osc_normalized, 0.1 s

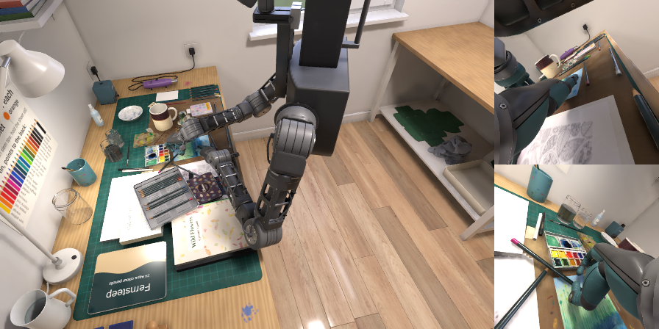R 588 4 765, 13 -3 -99, 96 -23 13, 7, tips 17 31 106, 18 62 108, 7 43 74, -10 40 66. L 424 -3 726, 19 -18 -97, -71 66 -26, 21, tips 55 -104 75, 24 -134 108, 5 -146 109, -15 -135 107. Base. Camera 23 804 1678, 18 -64 -75, -98 -22 -5

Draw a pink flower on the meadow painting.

[0.000, 0.003, -0.018, 0.000, 0.000, 0.000, 0.87, 0.000, 0.000, 0.000, 0.000, 0.000, 0.000, 0.000, 0.000, 0.000, 0.000, 0.000, 0.000, 0.000, 0.000, 0.000, 0.000, 0.000, 0.000, 0.87, 0.000, 0.000, 0.000, 0.000, 0.000, 0.000, 0.000, 0.000, 0.000, 0.000, 0.000, 0.000, 0.000, 0.000, 0.000]
